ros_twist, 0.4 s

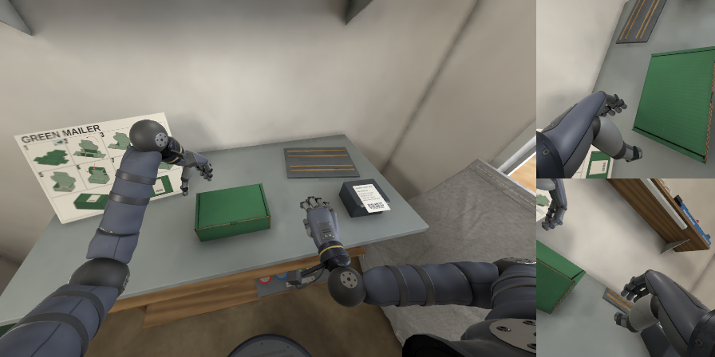R 446 -177 940, 75 -1 -66, 66 -1 75, 32, tips 15 23 125, 21 70 126, 4 71 125, -12 71 122, -27 73 109. L 587 142 977, -10 16 -98, -76 62 18, 80, tips 15 0 125, 21 -94 125, 4 -94 125, -13 -95 121, -28 -96 107. Base. Camera 132 -12 1425, 70 -11 -71, -16 -99 0

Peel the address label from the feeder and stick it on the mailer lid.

right_twist: {linear: {x: -0.061, y: -0.292, z: -0.011}, angular: {x: 0.00, y: 0.06, z: -0.02}}
right_gripper: {position: 0.032}
right_thumb: {thumb_x: 0.000, thumb_y: 0.000, thumb_z: 0.000}
right_index: {index_x: 0.000, index_y: 0.000, index_z: 0.000}
right_middle: {middle_x: 0.000, middle_y: 0.000, middle_z: 0.000}
right_ring: {ring_x: 0.000, ring_y: 0.000, ring_z: 0.000}
right_little: {little_x: 0.000, little_y: 0.000, little_z: 0.000}
left_twist: {linear: {x: 0.000, y: 0.000, z: 0.000}, angular: {x: 0.00, y: 0.00, z: 0.00}}
left_gripper: {position: 0.079}
left_thumb: {thumb_x: 0.000, thumb_y: 0.000, thumb_z: 0.000}
left_index: {index_x: 0.000, index_y: 0.000, index_z: 0.000}
left_middle: {middle_x: 0.000, middle_y: 0.000, middle_z: 0.000}
left_ring: {ring_x: 0.000, ring_y: 0.000, ring_z: 0.000}
left_little: {little_x: 0.000, little_y: 0.000, little_z: 0.000}
cmd_vel: {linear: {x: 0.000, y: 0.000}, angular: {z: 0.000}}
